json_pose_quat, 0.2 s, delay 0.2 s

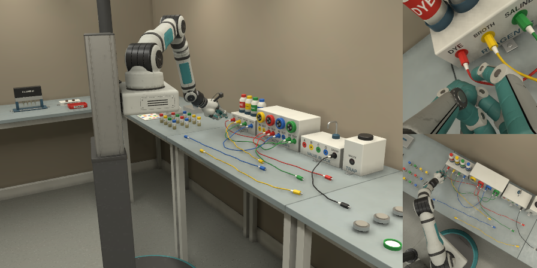R 543 536 76, 78 20 -59, -57 -18 -80, 22, tips 0 31 92, 16 -5 147, -4 -11 127, 7 -13 109, -15 -5 147. Base. Camera -125 -1477 578, 25 93 -27, 96 -27 -3
{"arm": {"position": [0.543, 0.536, 0.076], "rotation": [0.350, -0.713, 0.537, -0.283], "gripper": 0.022, "thumb": [0.000, 0.031, 0.092], "index": [0.016, -0.005, 0.147], "middle": [-0.004, -0.011, 0.127], "ring": [0.007, -0.013, 0.109], "little": [-0.015, -0.005, 0.147]}, "base": [0.000, 0.000, 0.000]}

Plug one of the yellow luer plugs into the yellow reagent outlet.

{"arm": {"position": [0.559, 0.457, 0.081], "rotation": [0.280, -0.735, 0.569, -0.240], "gripper": 0.031, "thumb": [0.000, 0.028, 0.100], "middle": [-0.013, -0.018, 0.111], "ring": [0.012, -0.018, 0.094], "little": [-0.015, -0.004, 0.147]}}
